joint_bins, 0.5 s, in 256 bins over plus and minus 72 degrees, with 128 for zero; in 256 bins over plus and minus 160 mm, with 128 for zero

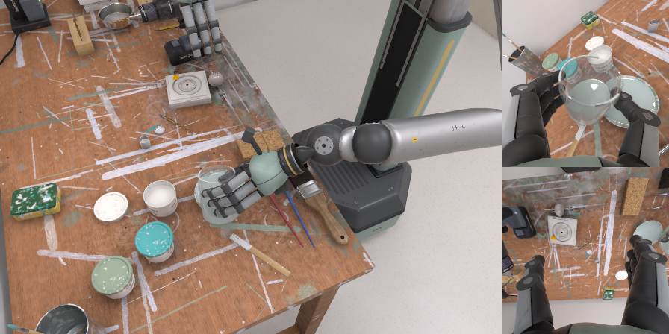R joints 115 3 -116 80 -70 29 76, 570 1 262, 0 0 -100, 0 100 0, 126, tips 0 -75 145, 23 74 147, 0 74 147, -23 74 147. L joints 5 52 -20 103 -19 -22 114, 647 315 112, 83 -25 -50, -49 -75 -44, 71, tips 0 49 145, 23 -38 147, 0 -40 146, -23 -39 147. Torso joints 765. Camera 761 731 788, -23 -53 -81, -91 41 0

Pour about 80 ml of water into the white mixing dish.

128 128 128 128 128 128 128 255 128 128 128 128 128 128 128 128 128 128 128 128 142 121 133 107 119 131 140 114 128 128 128 128 128 128 128 128 128 128 128 128 128
